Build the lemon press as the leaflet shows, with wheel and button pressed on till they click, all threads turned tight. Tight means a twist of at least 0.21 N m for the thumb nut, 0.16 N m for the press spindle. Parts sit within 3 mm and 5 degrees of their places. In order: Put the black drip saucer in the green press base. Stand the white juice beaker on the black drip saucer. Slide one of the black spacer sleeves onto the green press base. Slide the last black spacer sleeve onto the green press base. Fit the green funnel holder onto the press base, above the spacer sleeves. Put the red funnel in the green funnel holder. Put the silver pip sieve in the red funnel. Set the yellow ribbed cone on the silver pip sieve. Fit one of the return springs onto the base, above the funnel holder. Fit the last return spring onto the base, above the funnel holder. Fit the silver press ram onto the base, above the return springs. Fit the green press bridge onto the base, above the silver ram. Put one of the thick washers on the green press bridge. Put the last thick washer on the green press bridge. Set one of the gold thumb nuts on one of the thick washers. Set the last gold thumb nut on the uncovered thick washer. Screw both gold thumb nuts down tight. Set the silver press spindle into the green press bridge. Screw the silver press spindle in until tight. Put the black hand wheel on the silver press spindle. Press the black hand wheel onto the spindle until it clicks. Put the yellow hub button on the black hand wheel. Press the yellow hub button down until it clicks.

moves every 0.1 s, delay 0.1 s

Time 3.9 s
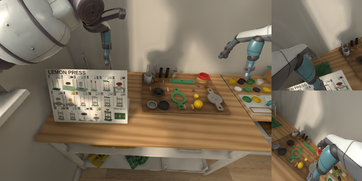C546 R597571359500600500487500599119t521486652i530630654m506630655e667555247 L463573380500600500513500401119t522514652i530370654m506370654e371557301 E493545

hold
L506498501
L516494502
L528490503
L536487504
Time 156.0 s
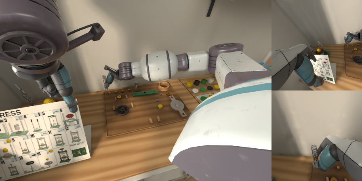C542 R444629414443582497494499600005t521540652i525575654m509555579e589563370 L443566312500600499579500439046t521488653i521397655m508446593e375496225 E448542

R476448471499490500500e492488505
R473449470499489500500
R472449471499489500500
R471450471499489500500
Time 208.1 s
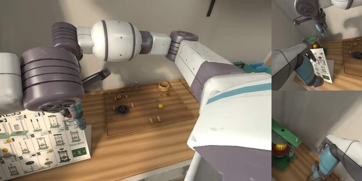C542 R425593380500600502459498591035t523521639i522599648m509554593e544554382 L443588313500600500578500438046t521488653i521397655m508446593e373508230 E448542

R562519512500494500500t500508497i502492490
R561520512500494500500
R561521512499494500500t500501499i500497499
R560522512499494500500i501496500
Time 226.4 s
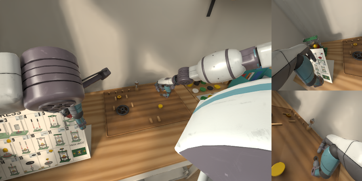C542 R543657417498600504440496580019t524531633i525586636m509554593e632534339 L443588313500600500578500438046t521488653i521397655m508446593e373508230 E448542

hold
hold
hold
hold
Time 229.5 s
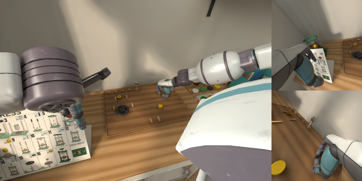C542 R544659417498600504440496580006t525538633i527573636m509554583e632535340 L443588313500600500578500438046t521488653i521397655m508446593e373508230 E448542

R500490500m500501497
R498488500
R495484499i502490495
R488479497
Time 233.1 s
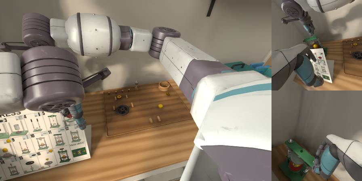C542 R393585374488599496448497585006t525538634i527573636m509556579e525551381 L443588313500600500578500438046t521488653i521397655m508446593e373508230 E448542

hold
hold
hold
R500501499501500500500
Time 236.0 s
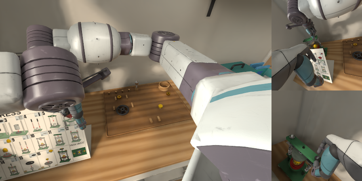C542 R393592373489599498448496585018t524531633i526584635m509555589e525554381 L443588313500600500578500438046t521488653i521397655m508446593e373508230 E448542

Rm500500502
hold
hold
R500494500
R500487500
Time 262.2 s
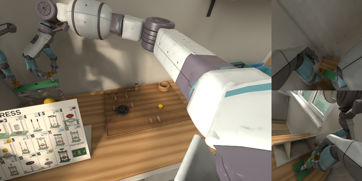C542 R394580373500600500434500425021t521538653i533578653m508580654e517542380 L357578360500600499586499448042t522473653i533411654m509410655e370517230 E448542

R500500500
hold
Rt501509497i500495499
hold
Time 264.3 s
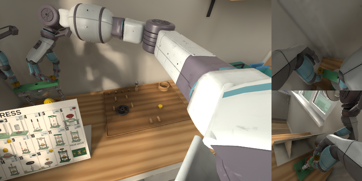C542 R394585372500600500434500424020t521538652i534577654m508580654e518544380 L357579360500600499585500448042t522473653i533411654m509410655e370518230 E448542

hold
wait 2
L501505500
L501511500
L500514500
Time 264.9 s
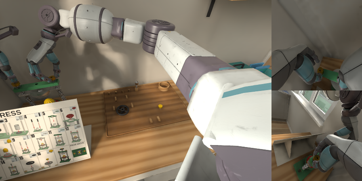C542 R394586372500600500434500424020t522538652i533577654m508580654e518544380 L357580360500600499585500448042t522473653i533411654m509410655e370518230 E448542

L500513500t500499500i500501500m500502500
L501511500t500495500i500504500m500505500
L501508500t500492500i500508500m500508500
L500504500t500490500i500510500m500510500
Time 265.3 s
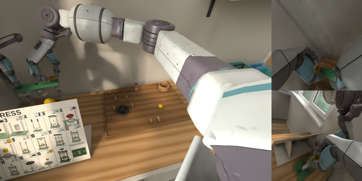C542 R394586372500600500435500424020t522538652i533577654m508580654e518544380 L358586360500600499585500448039t522472653i533412654m509413655e370521231 E448542

Lt500490500i500511500m500511500
Lt500503500i500505500m500505500
Li500505500m500501500
Lt500494498i500501499m500503498
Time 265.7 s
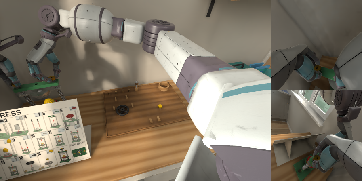C542 R394586372500600500434500424020t522538652i533577654m508580654e518544380 L358587360500600499585500448022t522466654i534423655m509422655e369522231 E448542

Lt501487498i499504499m500505498
Lt501483497i499505498m500507497
Rt501507499m501495499 L500500499t501485497i499506498
Rt501508499m501494499 Li499507498m499508497
Rt501509498i499495499m500494498
hold
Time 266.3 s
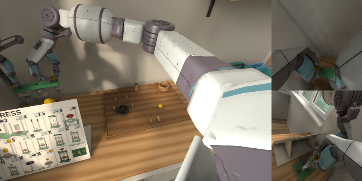C542 R394586372500600500434500424020t522538653i533577654m509580655e518544380 L358587360500600499585500448020t522465653i534424654m509423655e369522231 E448542

R500500500500503500500t501511497i499494498m500492497 L500500500500503500500t501483495i499508497m500509496
R500500500500518500500t502518494i499491497m500489496e517491503 L500500500500517500500t501478493i498511496m500512495e493502487
R500500500501533499500t502519494i499491497 L500501500500533500500t501477493e489502476
R501500499501539500500i498490497m499489496e532484504 L500500499501540500500t501476493e488506476
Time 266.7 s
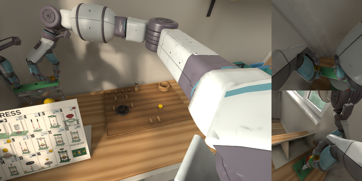C542 R394585372500600500422501438019t522539653i534577653m509580654e520542380 L358587360500600499575499434019t522464653i534425654m510424654e368522228 E448542

R501500499500538501500t502520494m499488496 L499500500501538499500
R500500499500536501500 L499500500500536499500t501477493
R500500499500535501500e514484500 L499500500500535499500e495520493
R500500499500535501500 L499500500501535499500
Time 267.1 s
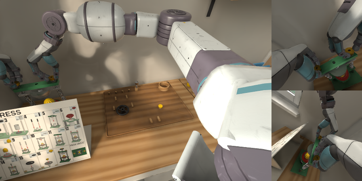C542 R394585372501600500401501488019t521539653i533576654m509580654e531536382 L358587360499600498528499404019t522464653i534425654m510424654e364527221 E448542

R500500499500534500500e502497500 L500500500501535499500
R500500499500535500500e493513501 L500500500501535499500e503533514
R499500499501537500500e485524500 L500500501500537500500e509542525
R499500499501539499500e476531499 L500499501500539500500e517543537
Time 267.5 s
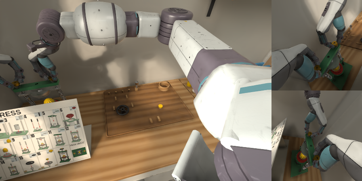C542 R394585372500600500408500540019t521539653i533577654m509580655e532535382 L358586360499600500476500403019t522464653i534425654m510423654e364538223 E448542

R499500499501540499500t501511497i499494498m500493497e469527497 L499500500500540499500t500487497i499506499m499507498e524529545
R499500499501540499500t500501500i500499500m500499500 L500501500499540499500t500499500i500501500m500501500
R499500499501539499500t500499500i500501500m500501500 L500501500499539500500t499501500i500500499m500499500
R500501498501519499500 L500501500499519500500i500500499
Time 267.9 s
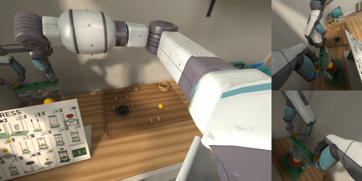C542 R393585372499600500446500584021t521538653i533577654m509581655e521545381 L358587360500600500426500433021t523465654i534423655m510423655e373550240 E448542

R500501499501488499500i500501500m500501500 L501500501499488500500t499501499i500500499m500499499e490501485
R501500499500468499500t500499500i500501500 L500499500499468501500i500499500
R502499499500462500500t500496500i500505500m500504500e533497505 L501499499500462500500t500503500i499496500m500496500e473504453
R502499500500461501500t500493500i500507500m500504500e531494504 L501499500501460500500t500505500i499492500m500492500
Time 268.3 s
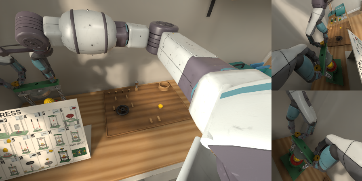C542 R393585371501600501431500572024t522536653i533580654m509582655e521545381 L358587360499600499441499419025t522467653i534422654m510421654e372549239 E448542

R501500501499460501500i500507500m500503499 L500499500501460500500t499503500i499491500
R501500502499461501500t500497500i500503500 L500499500501462500500m500496500
R501500502499463501500i500500501e511505501 L500501501501464500500i500499500m499500500
R500500501499464500500 L501500501501464500500e496501489
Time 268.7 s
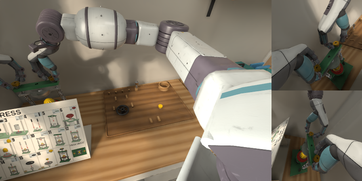C542 R394585372501600502402500522036t522530653i533587654m509586654e531545382 L357587360500600498495498400036t521470653i533413654m510414654e365547224 E448542

R500500502499463500500 L501500500501463500500i501502500e501519499
R499500502498462500500 L499499500501463500500e505528507
R499501501498462500500t500502500i500497499m500499500e478521497 L499501501501462501500t500499500i500500501m500502500e510533517
R498500501499459500500t500505500i500494499m500496500e465536493 L500501501500459501500t500496500i500503500m500505500e515529526
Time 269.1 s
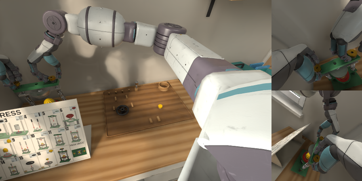C542 R394585372500600501406501467036t521530653i533586655m509586654e530547382 L357587360501600500548499412035t521470653i534414654m509414654e364552223 E448542

R498500502500456500500i500495500e453542488 L500500501499456501500i500504500
R499501501499468500500t500504500i500496500m500496500e461530489 L500499501499468501500t500497500i500505500m500505500
R500502500499486499500t500503500i500496500m500496500 L501499500499486502500t500502500i500504500m500505500
Rt500503500i501500500m500496500 Li500505500m500505500
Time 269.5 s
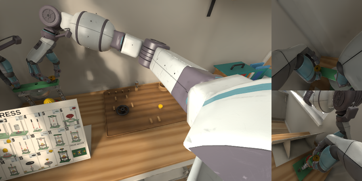C542 R394586372499600500434499425025t522535653i533580655m509581654e515561377 L357587360501600500585499447028t521468653i534419655m509420654e370559232 E448542

Rt500504500m500496500 Lt500501500i500505500m500505500
Rt500501500i500498500m500500499 L501500501500500500500i500505500m500505500
R500500500t501510497i499494498m500496498 Li499500500m500505500
R500500499500501500500t502518494i498490497m500492496 L500500500500502500500t500498500i500502499m500500499
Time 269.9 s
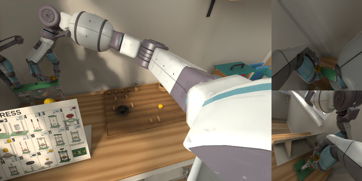C542 R394586373500600500434500425023t521536653i534580655m509580654e513562378 L357587360500600500586500448024t521469653i534423655m509426655e370559234 E448542

R501500499500515500500t502519494 L501500500500516500500t501491498i499504498m500502498
R501500499500533500500i499491498m499492498 L502501501500533500500t502483497i499508498m500506497
R501500499500542500500t503519494i499490497m499491497 L502500500500542500500t502480495i499509497m500509496e489502478
R501499498500542501500t503521494i498489497m499490497 L502500500500542499500t502479494i499510497m500510496
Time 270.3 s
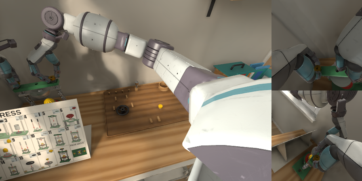C542 R394586372501600500414501449020t521538652i534578654m509579654e519562379 L357587360499600499565500424019t522465653i533425654m509427654e368560230 E448542

R500500498500541501500 L502500501500541499500t501481494e495498488
R500500498500540501500e513503501 L502500501501540499500i498511497e495485493
R500500498501539501500t504522493e499520496 L502500500501539498500i498510497e498485500
R499499498501539500500e486533492 L501500500500539498500
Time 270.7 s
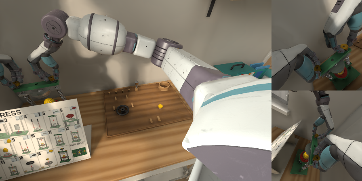C542 R394586372500600500400500508020t521538653i534578654m508578654e529561380 L358587360499600499509499400018t521465652i534426654m509427654e365557224 E448542

R499500499500540500500e478530491 L501500500500540499500
R499500499500541500500 L502500500500540500500
R499500498501540500500t502514496i499493498m500494498 L501500500499540500500t502487497i499506498m499507497
R499499498501539499500t500503499i500498499m500499499 L501500500499539500500t500497499i500501499m500502499
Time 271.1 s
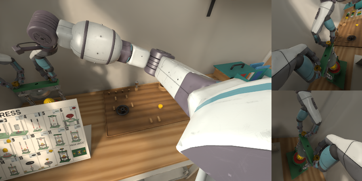C542 R394585372500600499422500563020t521538653i534578654m508578654e522572377 L358587360500600500451500413018t521465652i534426654m509427654e369556232 E448542

R499500499501538499500t500499500i500501500m500501500 L501500500499538500500t499500500i500499500m500499500
R499500499501526499500 L501500499499526500500t499500500
R500499499501498499500t500499500i500501500 L501500499498497501500t499500500i500499500m500499500e498498497
R501499499501474499500i500501500m500501500 L500500499498472501500t499500500m500498500
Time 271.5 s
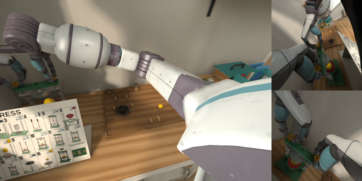C542 R393586371499600500455500589024t521536653i534580655m508580654e510573374 L358587360501600501419501441022t521468653i534424654m509426654e379551249 E448542

R501499499500463500500t500497500i500504500m500503500e531497507 L500500498500463500500t500502499i500496500m500496500
R501499500500460500500t500495500i500505500m500506500 L499499499501460500500t501505500i499491500m500491500
R501500501500459500500m501506500e528492507 L500500500500459500500t501506500m500491500e481504461
R501502502499460501500m501503500 L500501500501460500500t501503501
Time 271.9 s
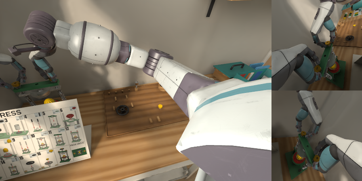C542 R394586372501600501415500553032t521532653i534584655m508585654e520572377 L358587361500600499462499407032t521471653i534418654m509419654e370556234 E448542

R501499502498461501500t501499500m501500500 L499500500501460500500t500499500e491507478
R501500502498461501500 L499500500501460500500t500497500e499522491
R500500502499459501500m500499500 L500501500501459501500t500497500e507534504
R500501502499457500500 L499501500500457501500t500498500e515539515
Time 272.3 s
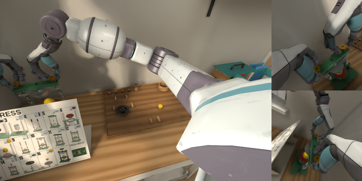C542 R394585372500600501400500496035t521531653i534585655m509586654e526570378 L358587360501600499520499402036t521471653i534415654m509415654e366559225 E448542

R499500502499455500500t500502500i500497500m500497500 L498500501500455501500t500498500i500502500m500502500e519532524
R499500502499454500500t500504500i500495500m500495500 L498500500500453501500t500496500i500503500m500504500
R499500501499457500500i500495500m500495500 L499500500500457502500t500496500i500503500
R499498500499474500500t500503500i500495500m500495500 L500498500499474502500t500496500i500503500m500504500
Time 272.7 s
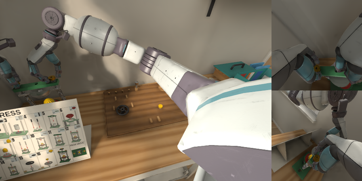C542 R394586372500600501424500435028t522533653i534582655m509582654e517570376 L358587360502600500577499436030t522468653i534417654m509418654e372572233 E448542

R500500499500491499500t500503500i500495500m500499500 L500499499499490502500t500501500i500503500m500504500
Rt500503500i500495500m500501500 L499499499i500503500m500504500
Rt500503501i499500500 Li500503500m500504500
R500500500t500500501 L500500500500501500500i500503500m500504500
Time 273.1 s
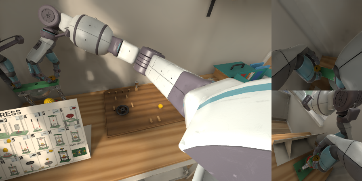C542 R394586372500600501434501425023t521536653i534577655m509581655e510570375 L358587360500600500586500448026t521469653i534421654m509423654e375571238 E448542

R500500500500514500500t501505499i499495499m500496499 L500500501500514500500i500504500m500504500
R500500500500533500500t501514495i499490497m499491497e532503506 L501500500500533500500m500499500
R501500499500544500500t502520493i499487496m499490496 L501499499500544500500i500504500
R501500499500545501500t502521493i498487496m499490496 L501499499500545499500t500499500i500499500m500501500
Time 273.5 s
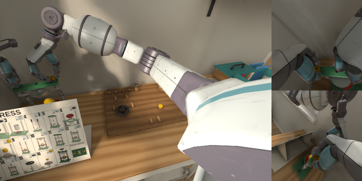C542 R394586372501600501414501449019t521538653i534577655m509579654e516570376 L358587360499600499565500424025t521469653i534424654m509424655e373572233 E448542

R501499499500544501500e521510501 L501500500500544499500t501491498i499503499m500506498e492493487
R500499499500542501500e508518496 L501500500501543499500t501482496i499507498m499510497e488477488
R500499499501541501500 L500499499501542499500t502477494i498511497m499512495e489467493
R500499499501541500500m500491497 L499499499501541498500i499509497e497474506
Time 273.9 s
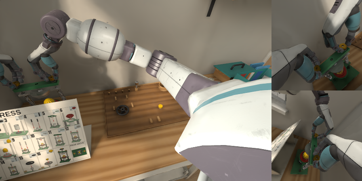C542 R394586372501600500401501511018t520539653i534576655m508578654e525574377 L358587360499600499505499400020t522466653i533425654m509425654e369567227 E448542

R500499499501542500500 L499499499500541498500t501477494i499510497m500512495
R499499499501542500500t504519494 L499499500500541499500t500479494
R499499499501541500500t502509497i499494498m500496498 L500499500500541499500t500490498i499505499m500506498
R499499499501539499500t499500500i500501500m499500500 L500499500500539499500t499500500i499500500m499500500
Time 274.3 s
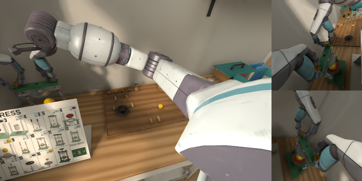C542 R394586372500600500426500567018t521539652i534576655m508579654e520575376 L358587360499600500447500416019t523465653i534426654m510425655e371560234 E448542

R499499500501537499500t500499500m500501500 L500500500499537500500t500501500i499499500m499500500
R500499499501516499500 L500500500499515500500m499499499
R501499499501486499500t501500500i500501500m500501500 L500499501499485500500t499501499i500500499e489505482
R501499499501467499500t500499500i500502500m500501500 L500500499499468500500t499500499i500499499m500498500
